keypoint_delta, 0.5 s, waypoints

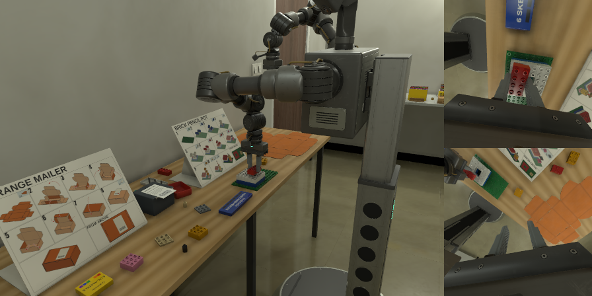R 235 231 1604, 0 100 0, -35 0 94, 39. L 125 548 1334, 0 100 0, -80 0 60, 30. Base. Camera 633, -1 32 95, 100 3 0

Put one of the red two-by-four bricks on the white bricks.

R500500499 L506507502523499481477499520 B500500500
